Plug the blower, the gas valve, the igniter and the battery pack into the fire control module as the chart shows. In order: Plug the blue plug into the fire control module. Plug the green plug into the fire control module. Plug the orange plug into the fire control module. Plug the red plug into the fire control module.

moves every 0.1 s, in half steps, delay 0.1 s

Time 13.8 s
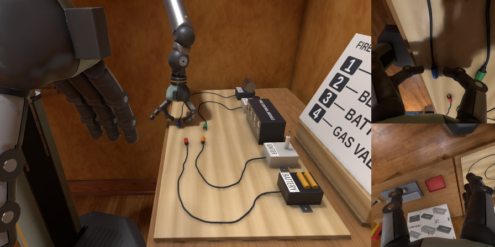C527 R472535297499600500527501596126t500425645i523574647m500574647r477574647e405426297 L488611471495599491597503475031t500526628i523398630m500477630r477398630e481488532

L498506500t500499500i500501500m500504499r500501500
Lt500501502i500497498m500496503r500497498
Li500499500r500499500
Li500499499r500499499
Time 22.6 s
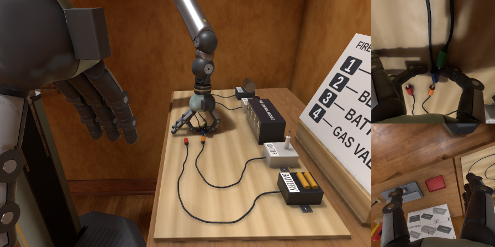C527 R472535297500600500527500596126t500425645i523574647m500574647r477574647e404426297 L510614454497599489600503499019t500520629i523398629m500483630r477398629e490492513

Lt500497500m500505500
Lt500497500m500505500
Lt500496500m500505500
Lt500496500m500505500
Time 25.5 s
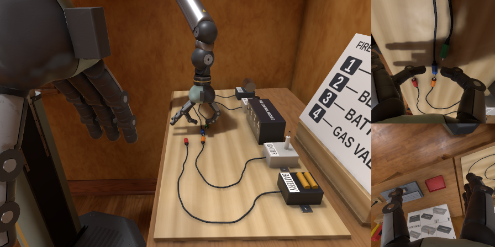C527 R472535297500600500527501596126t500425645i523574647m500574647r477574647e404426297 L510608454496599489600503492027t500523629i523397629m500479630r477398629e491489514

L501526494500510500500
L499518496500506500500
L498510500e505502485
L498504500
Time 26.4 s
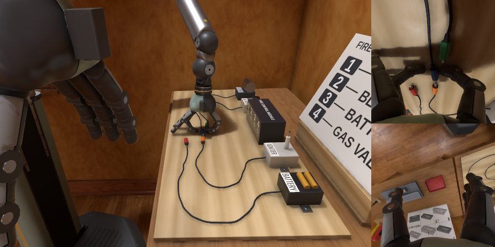C527 R472535297500600500527500596126t500425645i523574647m500574647r477574647e405426297 L510613452496599490599503485025t500522629i523397629m500479630r477398629e492491511

Lt500498500m500502500
L498500498t500496500m500505500
Lt500496500
Lm500505500
Lt500497500m500505500
L498498500t500497500m500505500
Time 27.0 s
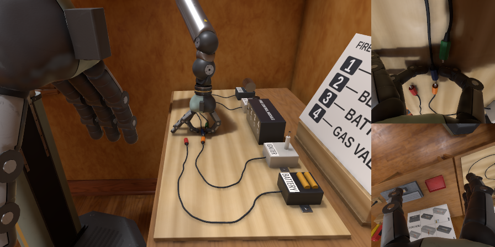C527 R472535297499600500527500596126t500425645i523574647m500574647r477574647e405426297 L510614452496599490599503485016t500519629i523397629m500485630r477398629e492491510

Lt500497500m500505500
Lt500496500m500505500
Lt500496497i500501501m500508495r500501501
L500496502t500489493i500504503m500519487r500505504
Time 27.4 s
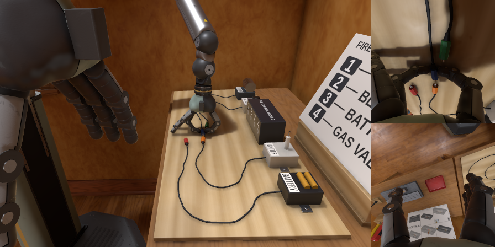C527 R472535297500600500527500596126t500425645i523574647m500574647r477574647e405426297 L510613452496599490599503485011t500517629i523397629m500488631r477398629e492491510

L500488502t500482487i500507506m500528476r500506505
L502474502500492500500i500507505m500528477r500506505
L505456503500472500500t500481488i500506505m500529478r500506505
L511446506500454498500i500506505r500506505
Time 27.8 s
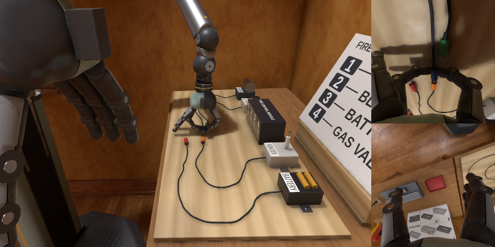C527 R472535297499600500527500596126t500425645i523574647m500574647r477574647e405426297 L511608452497599489600503495007t500515627i523405635m500490629r477404635e491489513

L520450510500442498500i500507504r500507505
L527462511500440500500i500507505r500507504
L535476511502440500500i500504503r500507504
L540486514502438500500r500507504
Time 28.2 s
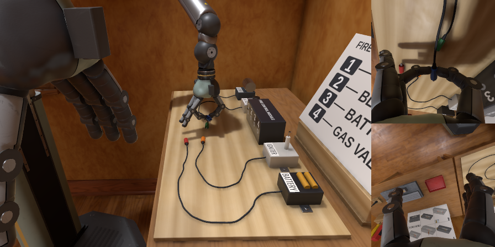C527 R472535297500600500527500596126t500425645i523574647m500574647r477574647e405426297 L518600454502599490592502539007t500515628i523413641m500490630r477412640e490487518

L540494514500438500500m500528477r500507504e501502496
L537498513500438498500r500507504
L539502512502438498500
L541508512502438500500
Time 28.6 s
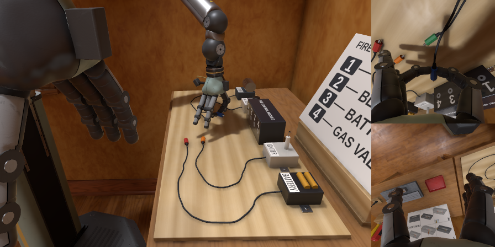C527 R472535297499600500527500596126t500425645i523574647m500574647r477574647e405426297 L525599457507599492569501573007t500515628i523411640m500490630r477419644e490487518

L543512510502438500500
L542516508500440498500
L544522507500444498500
L540524504502454500500
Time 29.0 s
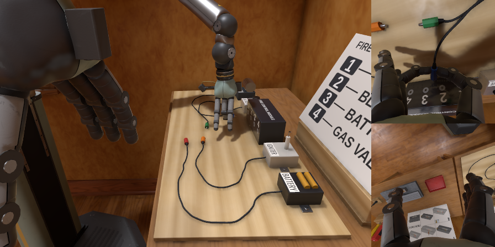C527 R472535297499600500527500596126t500425645i523574647m500574647r477574647e405426297 L537603459509600497524500597007t500515628i523411640m500490630r477421645e491493511

L529518500502474500500
L515510501500492500500
L507502503
hold
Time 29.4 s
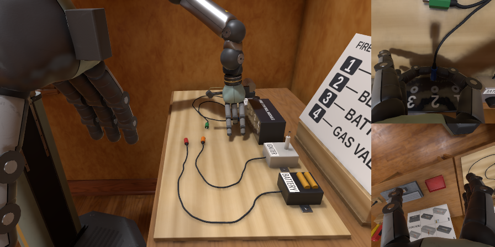C527 R472535297499600500527500596126t500425645i523574647m500574647r477574647e405426297 L541606459509600499512500599007t500515628i523411640m500490630r477421645e492496507

L498498500500500498500
hold
hold
hold
hold
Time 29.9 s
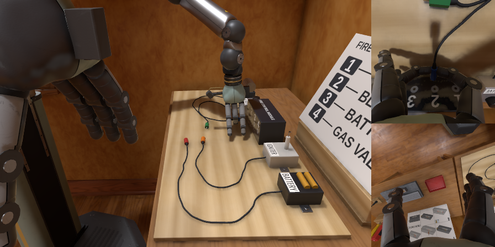C527 R472535297499600500527500596126t500425645i523574647m500574647r477574647e405426297 L541606459510600499512500599007t500515628i523411640m500490630r477421645e492496507

L513496503501500506500
L527492505500500512500
L525492501
L515496501
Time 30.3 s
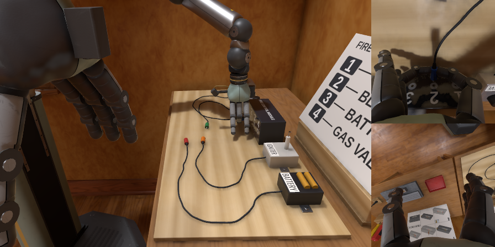C527 R472535297499600500527500596126t500425645i523574647m500574647r477574647e405426297 L546606460504600499512500599007t500515628i523411640m500490630r477421645e493496501

L509498502
L509498502
L509498502500502500500
L510498500
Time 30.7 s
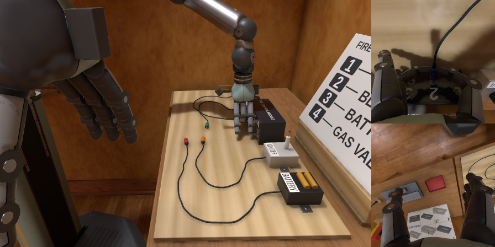C527 R472535297500600500527500596126t500425645i523574647m500574647r477574647e404426297 L548606460504600499512500599007t500515627i523411640m500490630r477421645e494496499

L511498494500506500500
L513496491500512500500
L516494491500510500500
L520494490
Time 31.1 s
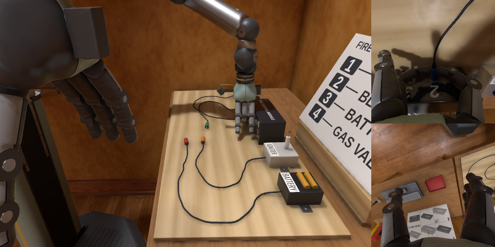C527 R472535297500600500527501596126t500425645i523574647m500574647r477574647e405426297 L550605460503600500518500598007t500515628i523411640m500490630r477421645e494496495

L521494492
L523492493
L523492493
L521494492
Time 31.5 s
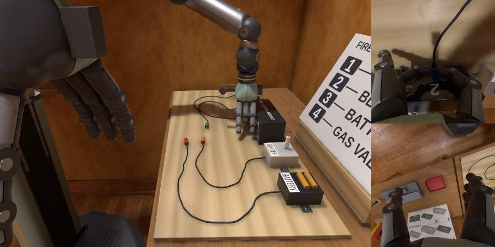C527 R471535297500600500527500596126t500425645i523574647m500574647r477574647e405426297 L550605460503600500518500598007t500515628i523411640m500490630r477421645e494496493

L513498491
L503500493
L498500492
L498500492
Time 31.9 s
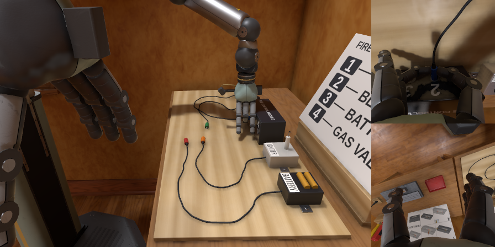C527 R472535297500600500527501596126t500425645i523574647m500574647r477574647e405426297 L550605459504600500518500598007t500515628i523411640m500490630r477421645e494496494

L498498492
L498498492
hold
hold
L496500493
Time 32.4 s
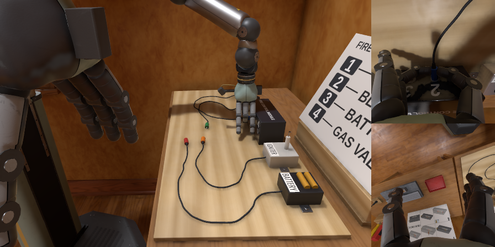C527 R472535297500600500527501596126t500425645i523574647m500574647r477574647e405426297 L550605459504600500517500598007t500515628i523411640m500490630r477421645e494496495

L494500491
L492500491
hold
hold
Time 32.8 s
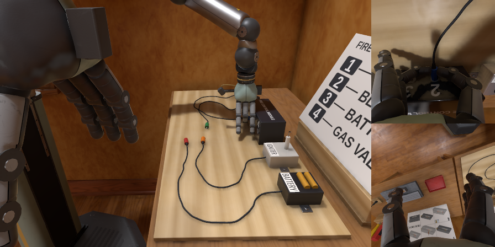C527 R472535297499600500527501596126t500425645i523574647m500574647r477574647e405426297 L550606459504600500517500598007t500515628i523411640m500490630r477421645e494496496

L495500497t500485491m500523483
L498500500t500495497m500509495
Lt500501500m500501500
L498498500m500500501
L496492501500502500500t500501500m500499500e504490497
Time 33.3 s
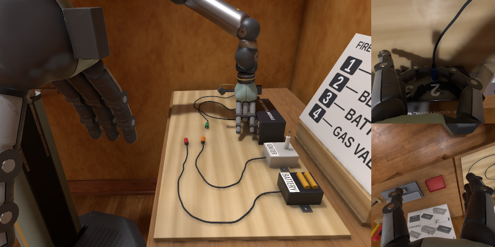C527 R472535297500600500527500596126t500425645i523574647m500574647r477574647e404426297 L550605459504600499518500598010t500517628i523411640m500489630r477421645e494496496

L492482502
L482466504500504500500t500502499m500498499
L469456506500510500500t500506500i500495497m500492500r500492496
L457460511500532498500i500494496m500491500r500486492
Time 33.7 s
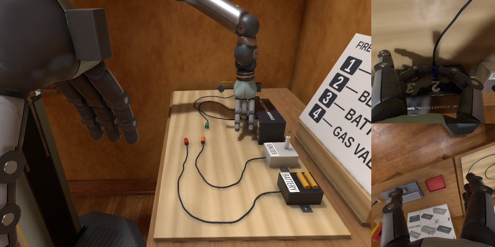C527 R472535297499600500527500596126t500425645i523574647m500574647r477574647e404426297 L548600459504600499521500598012t500518628i523411640m500488630r477421645e494491502

L449470512498554498500t500504501i500489491r500486492
L450480514498564498500i500491493m500496500r500489492
L454488513498564500500i500492493r500492493
L455494511498564500500i500495495r500493494
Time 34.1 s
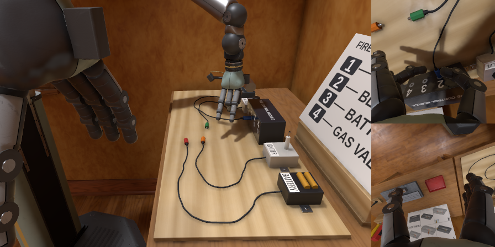C527 R472535297500600500527500596126t500425645i523574647m500574647r477574647e404426297 L537595462505600496558500582025t500523628i523402633m500480630r477406636e491486514

L459498510498564500500r500492494e494482522
L460500512498564500500
L459500510498564500500i500498498
L457506511496564501500
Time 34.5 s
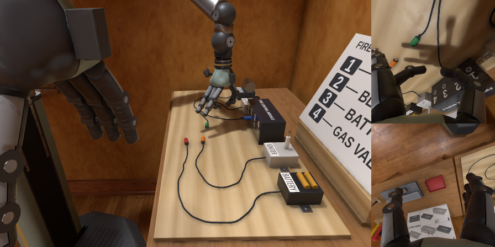C527 R472535297499600500527500596126t500425645i523574647m500574647r477574647e404426297 L528594464502600493589501545026t500523629i523402633m500479630r477398629e490482520

L459510510496564501500i500498498
L460520512498566500500
L465526509498564500500i500497498
L471536508498558502500e505506487
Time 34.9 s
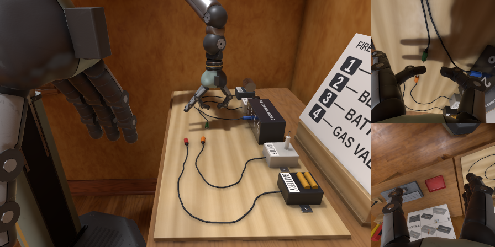C527 R472535297500600500527500596126t500425645i523574647m500574647r477574647e404426297 L520598466498600491600502497026t500523629i523404635m500479630r477397629e488482523

L478540504498548502500i500496496e510508478
L488532502498530500500i500495496
L495522503
L498510500
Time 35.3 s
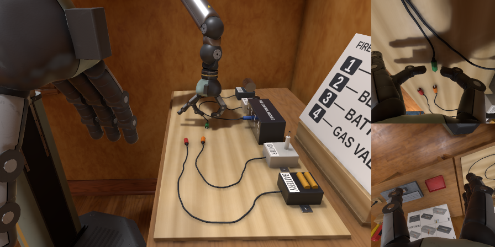C527 R472535297499600500527500596126t500425645i523574647m500574647r477574647e405426297 L516605467494599491595503468026t500523629i523401632m500479630r477397629e489484520

hold
hold
hold
L497508495
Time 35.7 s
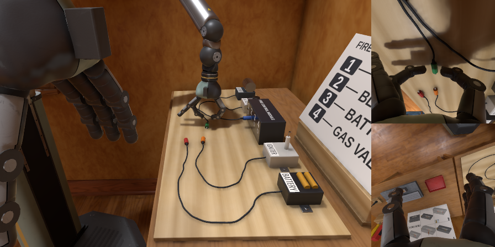C527 R472535297500600500527501596126t500425645i523574647m500574647r477574647e405426297 L516607467494599491595503468026t500523629i523397629m500479630r477397629e489484520

L496520489
L498528488500502500500
L498528492
L497522496
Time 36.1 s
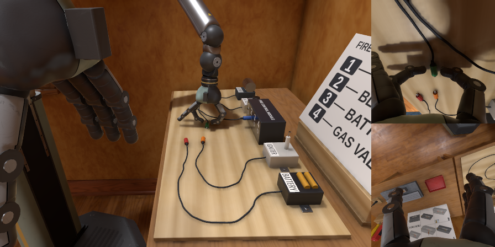C527 R472535297499600500527500596126t500425645i523574647m500574647r477574647e405426297 L516611465494599491594503467026t500523629i523397629m500479630r477397629e490487517

L498512498
hold
Lt500500501
hold
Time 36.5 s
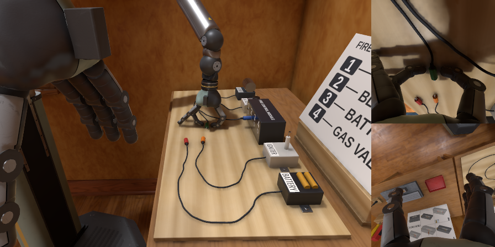C527 R472535297500600500527500596126t500425645i523574647m500574647r477574647e405426297 L516614464494599491594503467025t500522628i523397629m500479630r477397629e490489515

hold
Lt500497501m500503501
Lt500496501m500505501
hold
Lt500496500m500505500
Lm500505500
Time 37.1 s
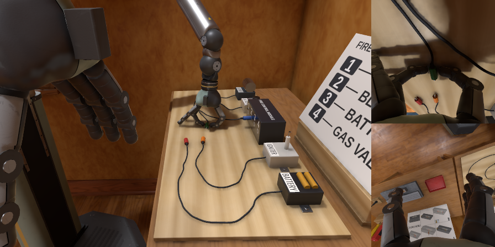C527 R472535297500600500527500596126t500425645i523574647m500574647r477574647e405426297 L516614464494599491594503467017t500519629i523397629m500484631r477397629e490489515

L498498502t500497500m500505500
L496490503t500497500m500505500
L498478500500496500500t500498499m500505497
L505458493500478500500t500490494i500503503m500517489r500503503
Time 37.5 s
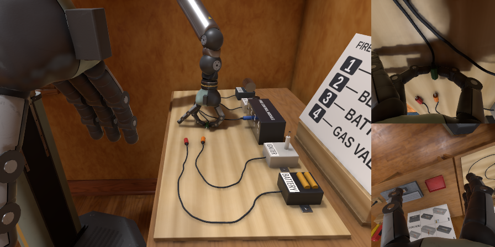C527 R472535297499600500527501596126t500425645i523574647m500574647r477574647e405426297 L516612464494599491595503468012t500517629i523397629m500488631r477397629e490488516

L509444484500458498500t500483488i500506505m500526478r500506505
L515450472500446498500t500482487i500506505m500528477r500506505
L520460467500440500500t500480487i500506505m500528479r500506505
L521472463500440500500i500506505m500527481r500506505
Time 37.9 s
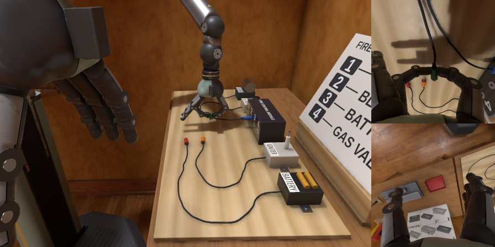C527 R472535297500600500527501596126t500425645i523574647m500574647r477574647e405426297 L519602460498599490600502500008t500516627i523403634m500490628r477403634e490486519

L523482461500440500500i500506505r500506505e512504471
L522490459500438500500i500506504m500528479r500506504
L524494458502438498500
L525498462502438498500i500503502r500503502
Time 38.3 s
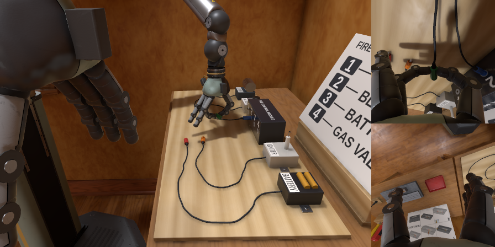C527 R472535297499600500527501596126t500425645i523574647m500574647r477574647e404426297 L524599451503599490589502545007t500515628i523410639m500490629r477410639e492487514

L525500464500440500500i500505503r500505503
L525502462500438500500
L529504461500438498500
L534510465502440498500
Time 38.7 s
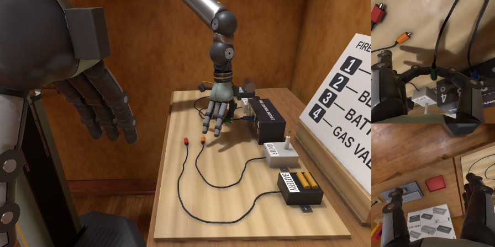C527 R472535297500600500527500596126t500425645i523574647m500574647r477574647e404426297 L532600441508600494554501584007t500515628i523415642m500490629r477415642e494492502

L538514468502440500500i500502501m500528479r500502501
L540520474500446500500
L541524479500454498500
L531520490500472498500t500481486i500502501r500502501
